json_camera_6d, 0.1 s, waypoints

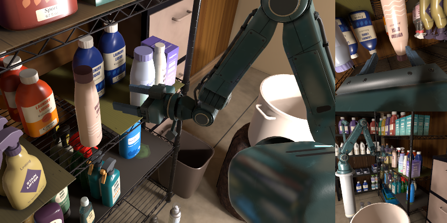R -111 -39 797, -92 -19 35, -39 58 -71, 77. Camera 1528, 8 -75 -65
{"arm": {"position": [-0.111, -0.039, 0.797], "rotation": [0.069, 0.792, 0.607, -0.389, 0.582, -0.715], "gripper": 0.077}}

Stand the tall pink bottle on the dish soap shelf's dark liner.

{"arm": {"position": [-0.126, -0.071, 0.743], "rotation": [0.080, 0.793, 0.604, -0.348, 0.590, -0.728], "gripper": 0.077}}
